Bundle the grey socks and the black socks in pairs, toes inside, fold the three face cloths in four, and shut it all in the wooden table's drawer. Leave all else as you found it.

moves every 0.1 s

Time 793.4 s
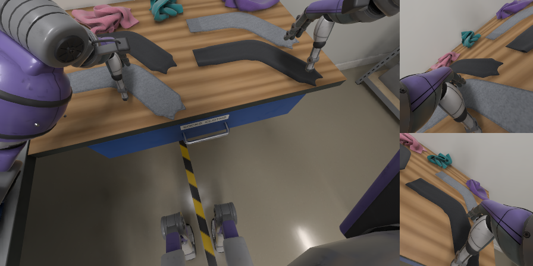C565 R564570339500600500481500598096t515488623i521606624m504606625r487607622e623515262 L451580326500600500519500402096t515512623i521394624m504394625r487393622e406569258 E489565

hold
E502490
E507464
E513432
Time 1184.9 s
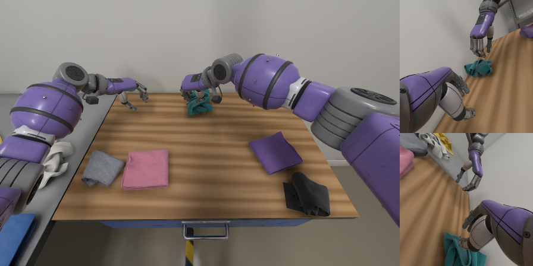C549 R497602378500593537405489529022t515528624i521566625m504566625r488566622e569552301 L446603374519597518429526434036t515479625i521428625m504427625r488427622e416572279 E500550

R482520509504488495500
R484518508503489496500 L500501500500502500500
R488515507502492497500
R491511505502495498500 L500501500500501500500
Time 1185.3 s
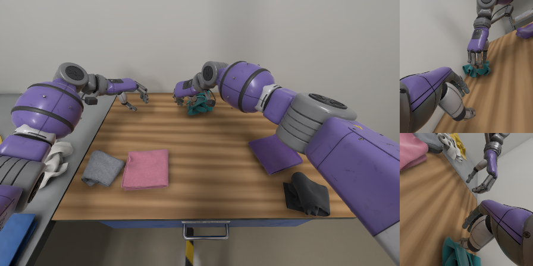C549 R490610382499592540401494513022t515528624i521566625m504566625r488566622e554555301 L446603373520597517427526436036t515479625i521428625m504427625r488427622e417571280 E500550

hold
R499502500501499499500
hold
R500500500
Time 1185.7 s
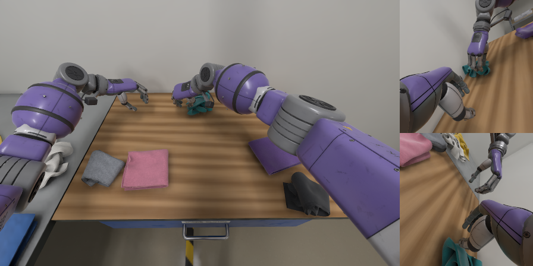C549 R489611382499591541401495510022t515528624i521566625m504566625r488566622e551555301 L446603373520597517427526437036t515479625i521428625m504427625r488427622e417571280 E500550

R500499500t500497500i500502500m500503500r500503500 L501500500t500496500i500502500m500503500r500503500
R503496498499502502500t500494500i500506500m500506500r500506500 L506500503500498500500t500494500i500504500m500505500r500505500
R507492495498504503500i500505500 L513500506500496500500t500494500i500504500m500505500r500505500
R512489491496507505500 L521500510501493500500i500504500m500505500r500504500
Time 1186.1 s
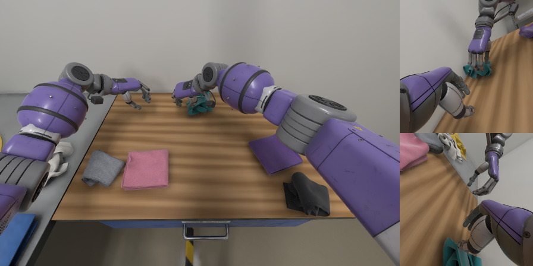C549 R491609380498592539401492515033t515523624i521571625m504571625r488571622e556555301 L450603375519597518430526434026t515473625i521432625m504432625r488432621e418572280 E500550

R516485488495509506500e538494499 L526501513501491499500t500497499i500501500m500501500
R520485484494510508500e543493496 L529502514501490499500t500490497i500505499m500503499
R522486482494511509500 L531502515501489499500t500499500i500501500m500501500
R524488482495512509500 L530501515501490499500t500496499i500503499m500502499
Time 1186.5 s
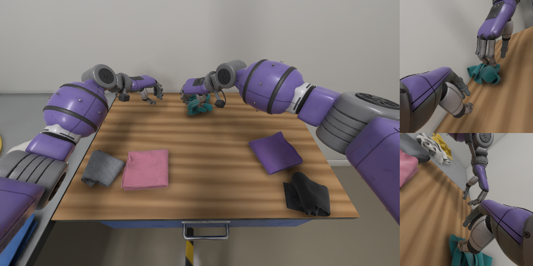C549 R499602373493594533407482532033t515523624i521571625m504572625r488572622e574553299 L462604382517596521441527424018t515468623i521435625m504435625r488434621e424574282 E500550

R526493481495511508500 L528503513501492500500t501493498i500504499m500503499
R528495480496511508500 L526503512501494500500t500504501i500499501m500499501
R529495480496511508500 L525504511501494500500i500498501m500498501
R530495480496511508500 L524504511502494500500
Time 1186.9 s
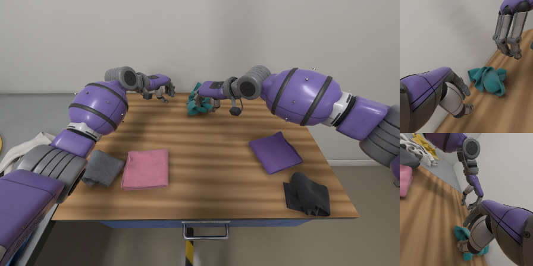C549 R511600365487595529416474548034t515523624i521571625m504572625r488572622e591553292 L473605387515596524449528419020t515470624i521435625m504435625r488434621e432575286 E500550

R532496479496512508500 L524505510502494500500
R534497478496512508500 L523506510501494499500
R534497478496511508500 L520506509501494499500
R532499480497510507500 L517506507501495500500
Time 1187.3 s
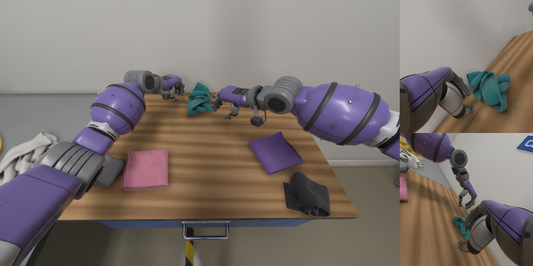C549 R526598355481594527430468563034t515523624i521571625m504572625r488572622e606555279 L482608392514595527457530415022t515472624i521435625m504434625r488434621e441575288 E500550

R530500482497509506500 L514506506501495500500
R524500486497507505500 L511505504501496500500
R517500490498505503500e513494485 L508503502
R509500494 L503502501500499500500
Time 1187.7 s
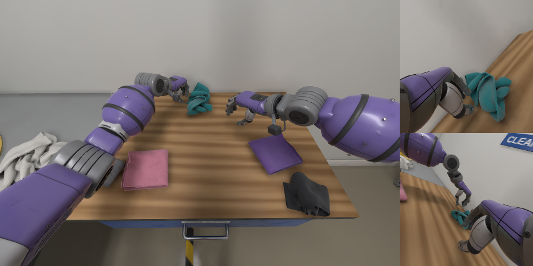C549 R535598349478594526438466571034t515523624i521571625m504572625r488572622e615554269 L487610393513595528461531413022t515472624i521435625m504434625r488434621e446576289 E500550

hold
L500501500
hold
hold
L502499503500498500500
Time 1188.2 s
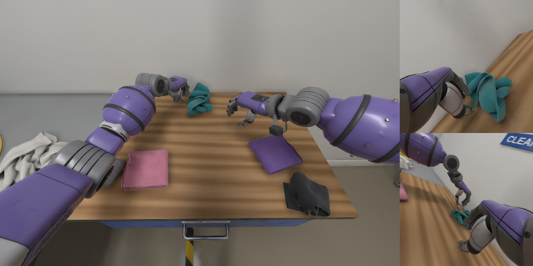C549 R536598349478594526438466571034t515523624i521571625m504572625r488572622e615553269 L487610393513595528461531413022t515472624i521435625m504434625r488434621e446576289 E500550

L504499507500496500500
L506498511499493500500
L506499513499492500500
L506499511499493501500
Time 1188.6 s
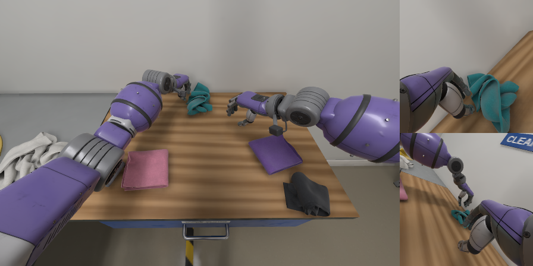C549 R536598349478594526438466571034t515523624i521571625m504572625r488572622e615553269 L489610398510595528469530410022t515472624i521435625m504434625r488434621e452572292 E500550

L504499508500495501500
L503499505500497500500
hold
hold
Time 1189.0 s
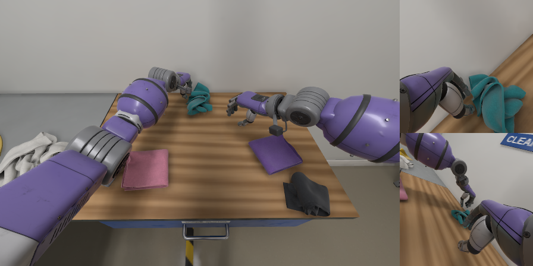C549 R536598349478594526438466571034t515523624i521571625m504572625r488572622e615553269 L490609400509596528474529408022t515472624i521435625m504434625r488434621e455570294 E500550

hold
R500504500e500509498 L500504499e499505500
R500512500499500501500e498526496 L500513499e501516499
R500521499e496540495 L499522499499500500500e504526499
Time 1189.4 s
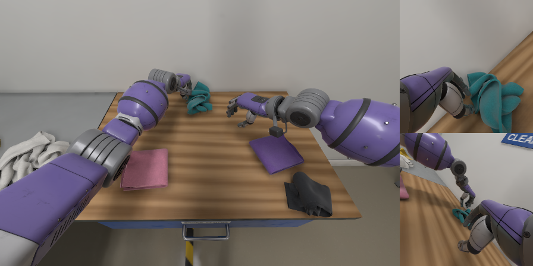C549 R535600349477594525438466571034t515523624i521571625m504572625r488572622e615557268 L490612399509596528474529408022t515472624i521435625m504434625r488434621e455571293 E500550

R500523500e496544494 L500524500e505530499
R500519500e495541495 L500519501e504529500
R500514500e495537496 L500512501501500501500e503525500
R501505501501500499500e494526496 L500503501e504514500
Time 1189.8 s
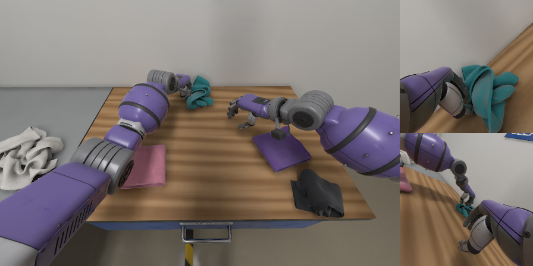C550 R530597346477594525439466572034t515523624i521571625m504572625r488572622e607563262 L485608397508596527473529408022t515472624i521435625m504434625r488434621e451572291 E500550

R500500501e496513498 L500498501501500500500
hold
hold
hold
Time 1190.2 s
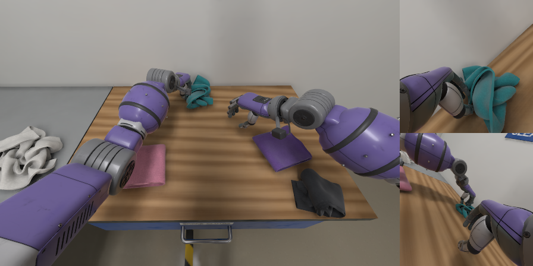C551 R529596341478594526439466571034t515523624i521571625m504572625r488572622e604567257 L484607392509596528473529408022t515472624i521435625m504434625r488434621e451574286 E500550

L500503500
L500504500
L501505501
L501506501
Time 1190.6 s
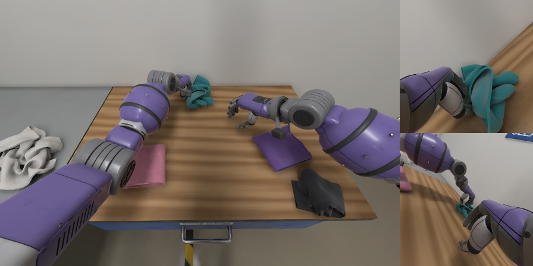C551 R529597341478594526439466571034t515523624i521571625m504572625r488572622e604567257 L484609393509596528473529408022t515472624i521435625m504434625r488434621e451573286 E500550

L501505501
L500504500
L500504500
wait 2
L500504501t500495500i500504500m500505500r500505500
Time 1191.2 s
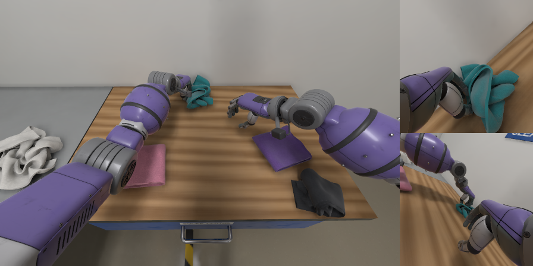C551 R529597341478594526439466571034t515523624i521571625m504572625r488572622e604567257 L484610393509596528473530408022t515471624i521435625m504434625r488434621e451573286 E500550

L501504503
L501504503i500504500m500505500r500505500
L501503503t500497500i500505500m500505500r500505500
L501503503t500497500m500505500r500505500
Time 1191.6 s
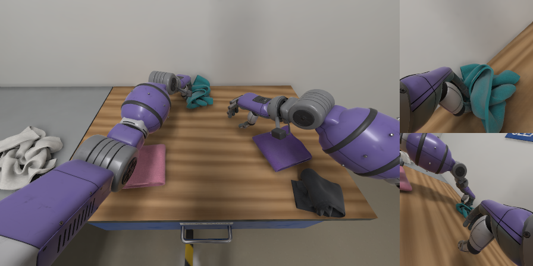C551 R529597341478594526439466571034t515523624i521571625m504572625r488572622e604567257 L484610394509596528473529408010t515465624i521440625m504441625r488440622e452572287 E500550

L501503504i500505500m500505500r500505500
L501503503t500497501i500505500m500506500r500505500
L501502502i500505500m500506500r500505500
L500503502t500497501i500506500m500506500r500505500
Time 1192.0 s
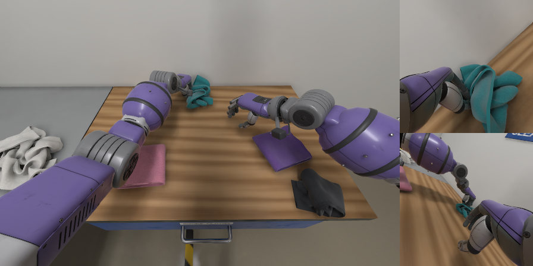C551 R529597341478594526439466571034t515523624i521571625m504572625r488572622e604567257 L485610395509596528473529408001t515462625i521445626m504447626r488447622e453570288 E500550

Lt500494500i500507499m500506499r500505500
Lt500492499i500508498r500505500
L500505500t500493499i500505499m501503499
Lt501484495i499509497m501505498
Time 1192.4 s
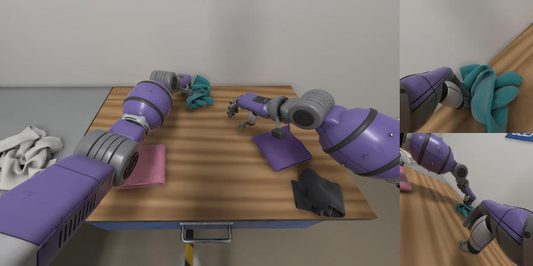C551 R529597341478594526439466571034t515523624i521571625m504572625r488572622e604567257 L485610396509596528473530408000t515459625i522450625m504452626r487453622e453569289 E500550

Lt503476489i498514494m501507496
Lt504470485i497518492m501509495
hold
hold
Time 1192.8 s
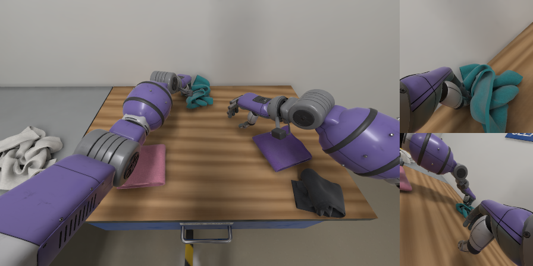C551 R529597341478594526439466571034t515523624i521571625m504572625r488572622e604567257 L485611395509596528473530408000t514454624i522452625m505453625r488453622e453569288 E500550

L498500499t504474487i497516492
L497498498t503484492i498508496m500502497r500495500
L495495497t502503499i499495500m499488502r500490500
L494492497t501517501i500487501m499485501r499479502
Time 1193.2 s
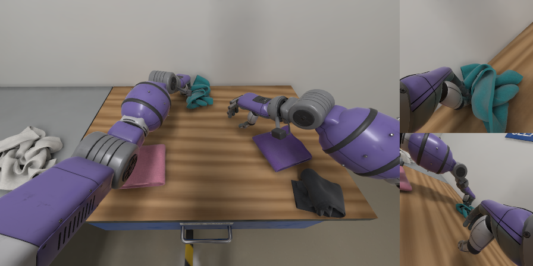C551 R529597341478594526439466571034t515523624i521571625m504572625r488572622e604567257 L484610395508596528473529408000t514454623i522448626m505449625r488449622e452571288 E500550

L494491496t501519501i499486500m499488500r500485500
L495490495m500491499
L494489495
L495490494r500499500
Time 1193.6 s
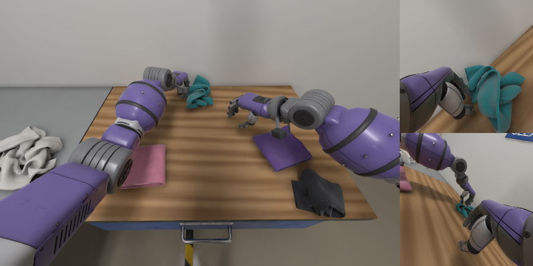C551 R529597341478594526439466571034t515523624i521571625m504572625r488572622e604567257 L481606393508596528473530408023t515472624i521435626m504435625r487434622e449573286 E500550

L496491494
L496491495
L497493496
L499496496
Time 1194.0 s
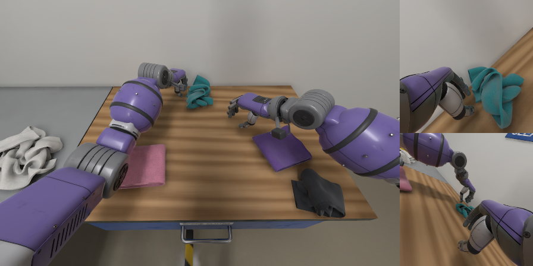C551 R529597341478594526439466571034t515523624i521571625m504572625r488572622e604567257 L479602390508596528473530408024t515473624i521434626m504434625r487433622e447575285 E500550

L500498498
hold
hold
R495498503501501501500t500505500i500495500m500495500r500494500 L495498499500502500500t500504501i500496500m500496500r500496500
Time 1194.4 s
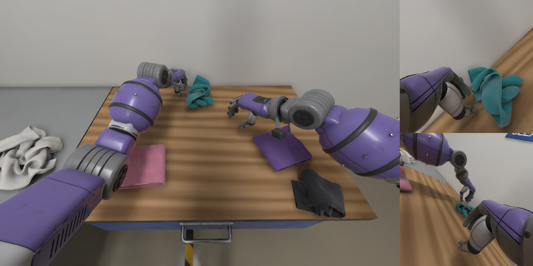C551 R529597341478594526439466571034t515523624i521571625m504572625r488572622e604567257 L479601390508596528473529408024t515473624i521434626m504434625r487433622e446576284 E500550

R490496506502501502500 L490495496501505500500e483499499
R485495510503502503500t500502500i500498500m500498500 L484492494502509499500e472499497
R481494513504502503500t501506499i500497499m500498499 L480489492503512498500t500501500e470500495
R477495515505502504500t500501500i500498500m500498500 L477488489503514498500m500499500
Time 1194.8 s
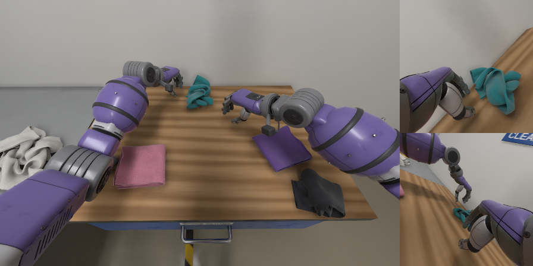C551 R522595346475592530442461571024t515527624i521567625m504567625r488566622e600570261 L473598387513595530462532413032t515477625i521430626m504430625r487429622e436576283 E500550

R476495518506503504500t500503500i500497500m500498500 L475487487503515498500
R475497519506503504500t501509498i500494499m500497499 L473487486503515498500
R475499520505503504500t500499500i500501500m500499500 L472487486503515497500
R476500520505503504500t500497501m500500501 L473488485503516497500
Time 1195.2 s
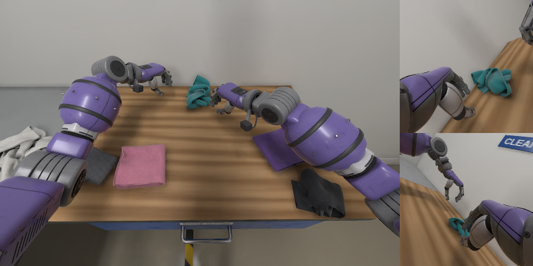C551 R512593354471588538447452570014t516533623i521562625m504564625r488566622e589577266 L462592382522593531445538425032t515477625i521430626m504429625r487429622e425575280 E500550

R476501521506503504500m500501501 L473487484502516497500
R476502521506503503500 L473487483502516497500
R477503521505503503500 L473488483502516497500
R479504520505502503500 L475490484502514497500
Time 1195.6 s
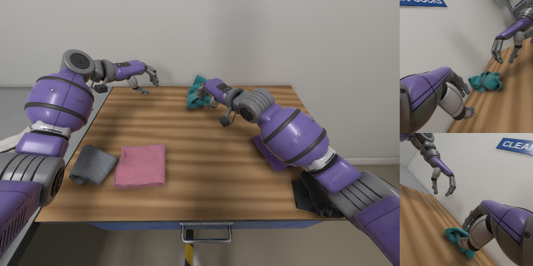C551 R501594364468583546453444568022t515528625i521566625m504565626r488566622e577582271 L451587374533590528431543442032t515477625i521430626m504429625r487429622e416572278 E500550

R481505518505502503500 L477491484501513497500
R486504514504502502500 L483493487501510498500
R490503510502501502500 L487494491501507499500
R495501506 L494497495500504499500
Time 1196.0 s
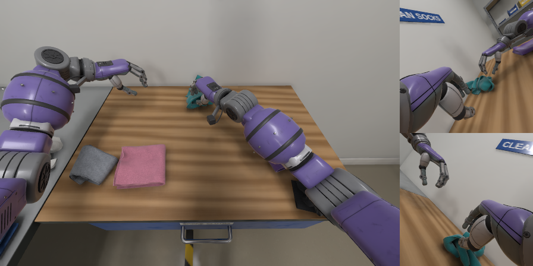C551 R494595370466579551456439566022t515528625i521566625m504565626r488566622e568583273 L443583368540588525424547454032t515477625i521430626m504429625r487429622e412569278 E500550

R499501502
hold
hold
R500502500
